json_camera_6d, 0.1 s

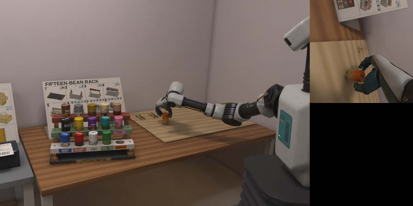R 61 68 1706, 22 74 63, -83 -19 52, 47, tips 15 16 124, 24 77 125, 6 78 125, -10 41 66, -21 39 60. Base. Camera 612, 4 -96 -28
{"arm": {"position": [0.061, 0.068, 1.706], "rotation": [-0.508, 0.641, -0.575, -0.832, -0.192, 0.520], "gripper": 0.047, "thumb": [0.015, 0.016, 0.124], "index": [0.024, 0.077, 0.125], "middle": [0.006, 0.078, 0.125], "ring": [-0.010, 0.041, 0.066], "little": [-0.021, 0.039, 0.060]}, "base": [0.000, 0.000, 0.000]}

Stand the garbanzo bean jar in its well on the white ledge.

{"arm": {"position": [0.060, 0.069, 1.706], "rotation": [-0.507, 0.641, -0.576, -0.833, -0.192, 0.520], "gripper": 0.039, "thumb": [0.015, 0.020, 0.124], "index": [0.024, 0.073, 0.125], "middle": [0.006, 0.073, 0.125], "ring": [-0.010, 0.041, 0.065], "little": [-0.022, 0.039, 0.060]}, "base": [0.000, 0.000, 0.000]}
